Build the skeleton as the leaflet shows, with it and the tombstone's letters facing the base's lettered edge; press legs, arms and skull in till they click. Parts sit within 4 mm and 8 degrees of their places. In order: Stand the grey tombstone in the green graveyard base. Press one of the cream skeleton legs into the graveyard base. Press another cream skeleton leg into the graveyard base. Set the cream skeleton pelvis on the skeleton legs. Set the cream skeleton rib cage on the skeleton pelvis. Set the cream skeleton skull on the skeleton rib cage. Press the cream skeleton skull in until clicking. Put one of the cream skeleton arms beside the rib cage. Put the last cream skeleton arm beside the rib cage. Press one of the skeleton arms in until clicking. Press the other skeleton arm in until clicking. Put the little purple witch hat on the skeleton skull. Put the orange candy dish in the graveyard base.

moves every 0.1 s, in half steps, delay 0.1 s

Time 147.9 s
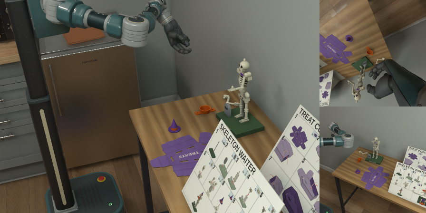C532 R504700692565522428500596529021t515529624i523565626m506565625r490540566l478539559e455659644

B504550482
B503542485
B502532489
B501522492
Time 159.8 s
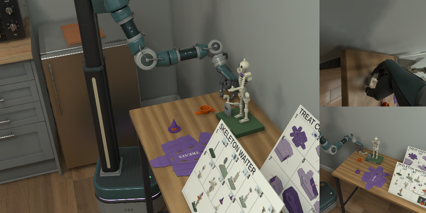C532 R549771706474590466584504446020t515523625i515572625m506543574r490540566l478539559e459722716

Rt500504500i500495500
Rt500505500i500495500
Rt500508498i501491498
Rt502526491i504474491m500500498r500501498l501500498
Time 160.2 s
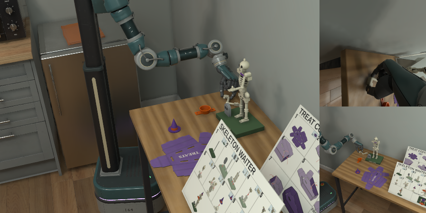C532 R549771706474590466584504446016t515525625i515569626m506543574r490540566l478539559e459722716

Rt505542480i508459479m500500497r500500497
Rt506546476i509456475m500500497l501500497
Rt506545476i509455474m500500497r500500497
Rm500500497r500500497l500500498
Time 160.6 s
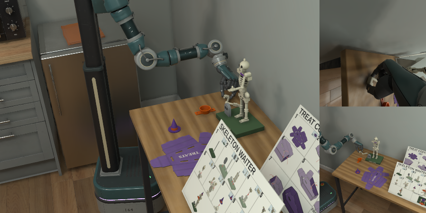C532 R549771706474590466584504446012t516529624i515568625m506543571r490540563l479539556e459722716

Rt505543477m500500497r500500497l500500498
Rt505541478i510452473m500500497r500500497l500501498
hold
Rm500500497r500501497l500501498
hold
R498494501
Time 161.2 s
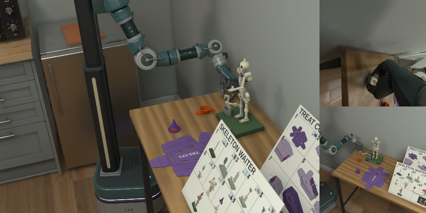C532 R549771706474590466584504446011t516530623i514570625m506543566r490540558l479541553e459722716

R497472500500502497500t504541478m500501498r499501499l500501498
R498448497501504494500
R497444490499512486500
R500450483498518477500t505539479m500501499r500502499
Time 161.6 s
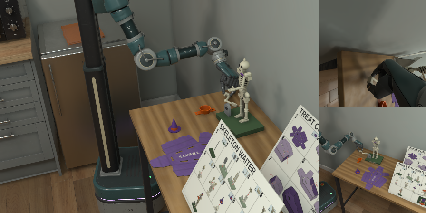C532 R549764705476591467583501444009t515532623i515568624m506544564r490541557l478542551e458722715

R499458478497522472500
R500462477496524471500
R500464477497524470500
R500464477497524470500
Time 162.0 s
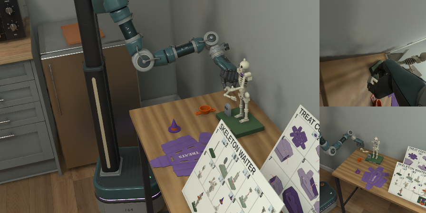C532 R550756700490594467571484431009t515532623i515568624m506545563r490543556l478542551e455723715

R499464478498524471500
R500466480497524472500
R500466480496524471500
R498468481496524471500e497502500
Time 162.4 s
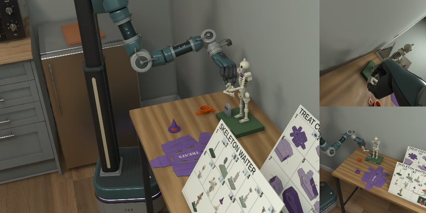C532 R551748695504594467552469421009t515532623i515568624m506545563r490543556l478542551e454724716

R497468482497524470500e498498491
R498470484498524471500e503494480
R498470484497524472500e506494485
R498472487497524472500
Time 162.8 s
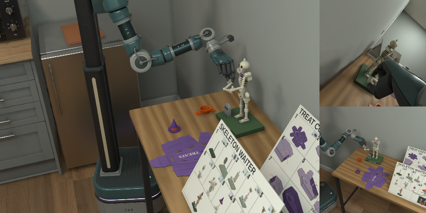C532 R551742690518591463529459414009t515532623i515568624m506545563r490543556l478542551e454723714

R496472488497524472500
R497474490497524470500
R497474490497524470500e509498506
R496476491497524472500e514492489
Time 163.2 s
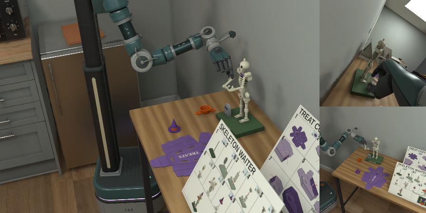C532 R552736687530585457504454412009t515532623i515568624m506545563r490543556l478542551e455724716

R496476491497524472500e517492490
R497476492498524471500
R496476495498524471500
R497476492497524472500
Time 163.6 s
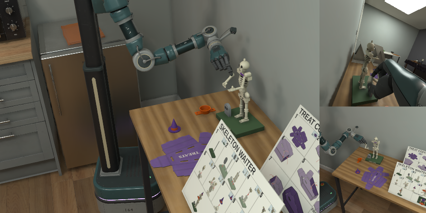C532 R552731685539577449478454414009t515532623i515568624m506545563r490543556l478542551e458723717

R497474490497526472500
R498474487498526471500
R499470486498524471500
R500470483497524472500
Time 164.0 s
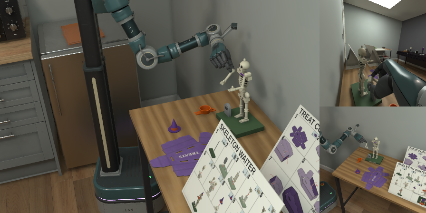C532 R552725682544567440454460421009t515532623i515568624m506545563r490543556l478542551e462721720

R500468483497526472500
R500466480497526472500
R502462476497524472500
R504460475497524472500
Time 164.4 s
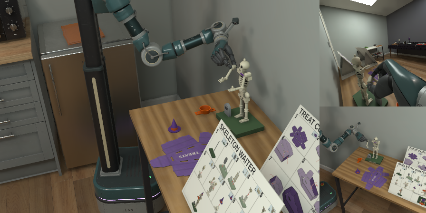C532 R552718677544557431433470433009t515532623i515568624m506545563r490543556l478542551e469718722

R504458472497526472500
R506458471497526472500
R506458471497524472500
R504462472497524472500
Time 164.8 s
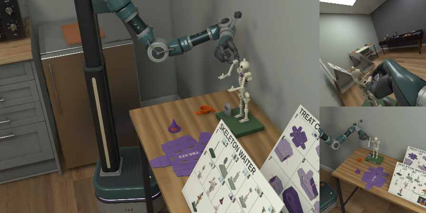C532 R554709670541546421417484447009t515532623i515568624m506545563r490543556l478542551e477713722

R505474476496520478500
R506488481498514484500
R505504486498508491500
R502514493499504496500t505538480i510453473
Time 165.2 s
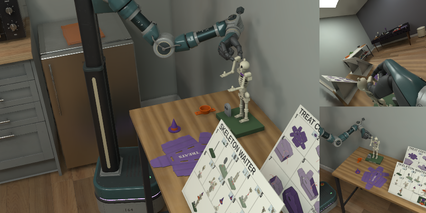C532 R555705664536539415409496459009t515532623i515568624m506545563r490543556l478542551e482709721

R502516499
R502510499
R500504500
hold
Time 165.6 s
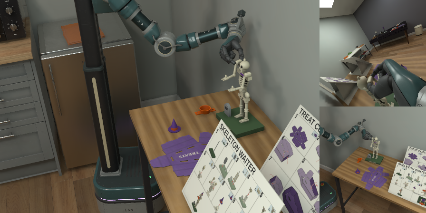C532 R556708663536538415408497460009t515532623i515568624m506545563r490543556l478542551e483709721

hold
hold
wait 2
R481494522500496503500
R463492538498492507500
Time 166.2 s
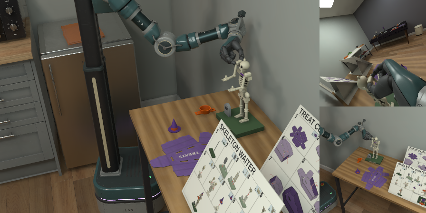C532 R555708664536539415409496459009t515532623i515568624m506545563r490543556l478542551e481710722

R455502534496486515500
R458516517494480522500
R460526507494476525500
R462528506495474526500
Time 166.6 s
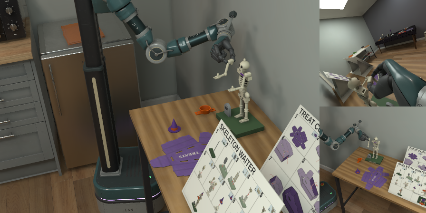C532 R547711669542542420417482447009t515532623i515568624m506545563r490543556l478542551e468718720

R460526507493474528500
R462526509492474526500
R462526509492474526500
R462526509494474525500
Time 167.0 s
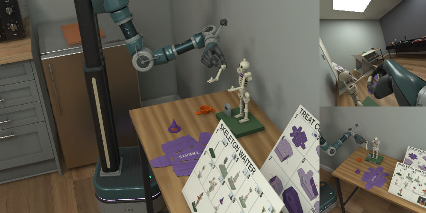C532 R539717670549547427434464434009t515532623i515568624m506545563r490543556l478542551e452724715

R463526508495474526500
R463526508493474528500
R463526508492474526500
R462524509494474525500
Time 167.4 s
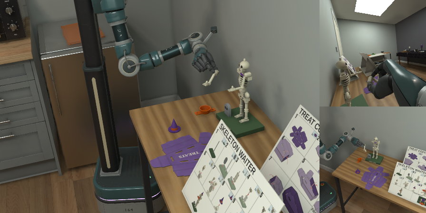C532 R531723672552554434457450425009t515532623i515568624m506545563r490543556l478542551e437726709

R463524510495474526500
R464524509495474526500e435486457
R464526509495474526500
R464526509495474526500
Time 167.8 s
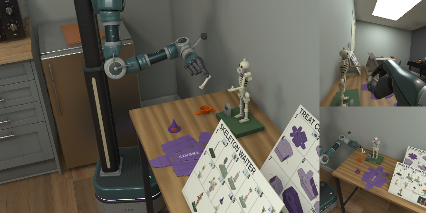C532 R524729674553562442483441421009t515532623i515568624m506545563r490543556l478542551e422723701

R464526509494474525500
R464524509494474525500
R464524509495474526500
R466524511495474526500
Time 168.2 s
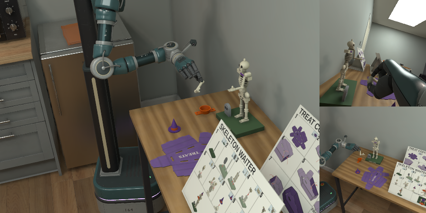C532 R516735676550570450510437423009t515532623i515568624m506545563r490543556l478542551e410718693

R466526511493474528500e457456450
R466526511493474528500
R467524510495472526500
R467524510495472526500
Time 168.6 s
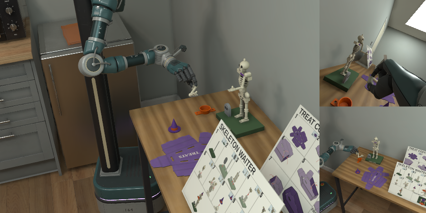C532 R509741678545578456537439430009t515532623i515568624m506545563r490543556l478542551e402708683

R467524510495474526500
R467526510495474526500
R467524510494474525500
R467524510494474525500e492444453
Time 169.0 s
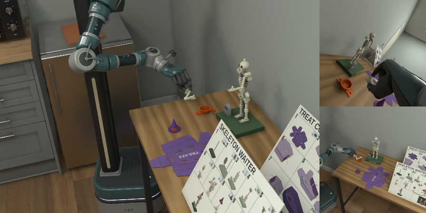C532 R501746679538584461561446442009t515532623i515568624m506545563r490543556l478542551e397698674

R468524511495474526500
R468524511495474526500
R467524510493474528500
R467524510493472528500
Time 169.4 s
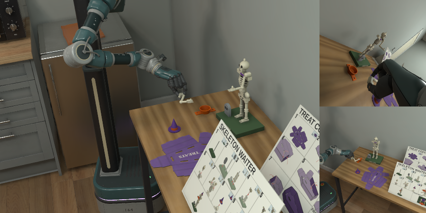C532 R494752681528589463580457458009t515532623i515568624m506545563r490543556l478542551e397687665

R470526510495472526500
R470526510495474526500e524448465
R470524510495474526500e529452468
R470524510495476524500e527458472
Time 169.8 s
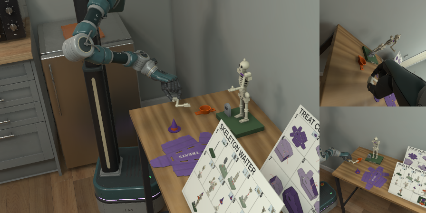C532 R487757683518592465594473478009t515532623i515568624m506545563r490543556l478542551e401676658

R476530508496480518500
R482536506496486515500t504538481i510452472
R491532504
R497526502500498503500
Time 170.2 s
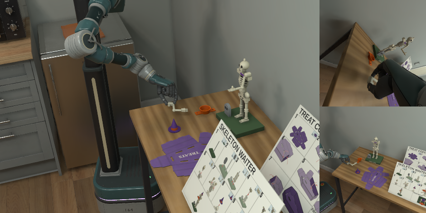C532 R482764684511593464598483488009t515532623i515568624m506545563r490543556l478542551e403675657

R500518503
R500512503
hold
R501502502
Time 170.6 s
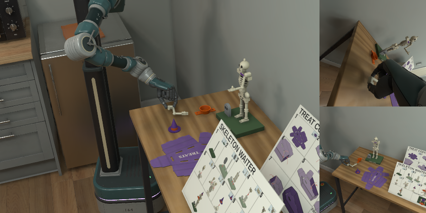C532 R482767684512593464598483489009t514532623i515568624m506545563r490543556l478542551e402678659

R501500502
hold
hold
R500508503
R500516503499500498500
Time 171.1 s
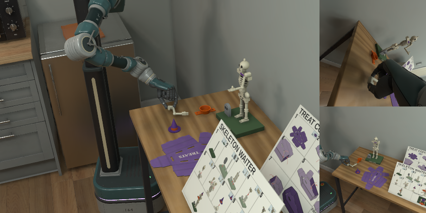C532 R483768684512593464598483489009t514532623i515568624m506545563r490543556l478542551e402678659

R498516501
R498510501500500497500t505530487i507462482
R500506500t501511497i502486496
Rt500499500i500501500
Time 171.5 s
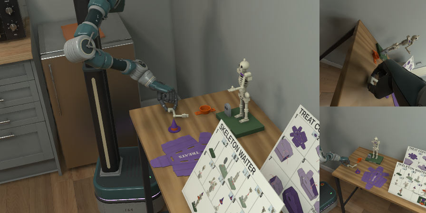C532 R482771684513592464598482489010t514531624i515567624m506545563r490543556l478542551e401681661

Ri500503500
Rt500499499i500502500
R500500503t500499500i500502500
Rt500493500i500505500m500500502r500499501l500499501
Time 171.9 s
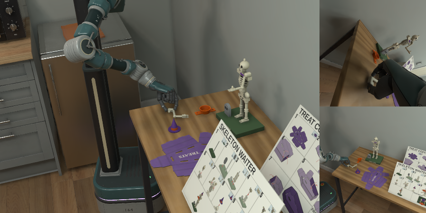C532 R482771684513592464598482489014t513529623i515571625m506545563r490543556l478542551e401681661

Rt501489501i500507501m500499505r500499502
Rt502487501i500505500m500498507r500498506l500499504
Rt503489501i500501500m500499507r500499504l501499504
R500498503t503490501i500497500m500500506r500499507l501499506
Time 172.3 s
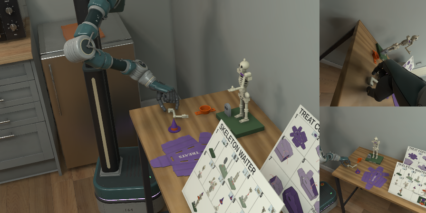C532 R483770684513592464598482489024t513522623i515577625m506543570r490541561l478540554e401681660

R496482508
R494464515t503494501r500499504l500499504e508472484
R495454514t500502500m500500501l500500502
R497456510t499505500l500500501
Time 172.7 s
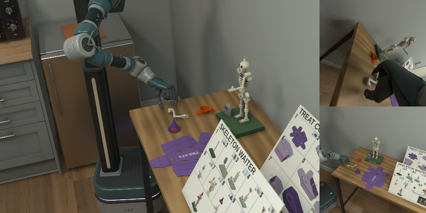C532 R482764686513592464598482489030t516514624i515574625m506544573r490540566l478539559e402676658

R498466507m500500501
R501474504t499503500
R501484504t500502500
R500488503
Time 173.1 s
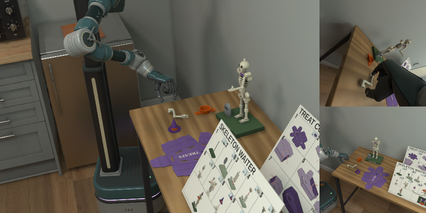C532 R482758687513592464598482489025t515519624i515574625m506544574r490540566l478539559e404672656

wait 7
R501500502
hold
hold
hold
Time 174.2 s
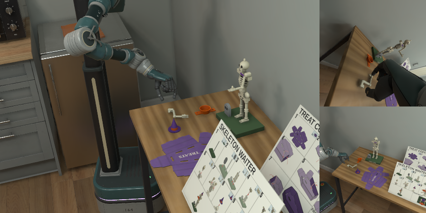C532 R482757686513592464598482489024t515520624i515574625m506544574r490540566l478539559e404671655

Rt500497501i500504501m500500504
Rt500487502i502514502m499501521
Rt500476501i506524501m498522542
Rt500473498i508526498m499552544
Rt500481497m501558529
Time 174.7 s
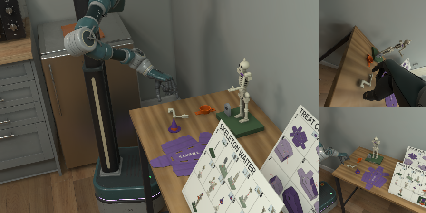C532 R482757686513592464598482489068t515498626i520598627m504563616r490540566l478539559e404671655

Rm502542509
Rt500496499m501519500
hold
Rt500502501i500497501m500497500
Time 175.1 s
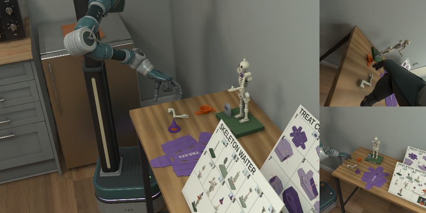C532 R482757686513592464598482489096t515488623i523605624m506605625r490540566l478539559e404671655

R503502500502508499500t500508501i500492501m500490500
R506502495503520498500t500512501i500488501m500488500
R508500491508530497500t500513501i501489500m500488500e491528514
R510500487509534496500i501490499m500488500
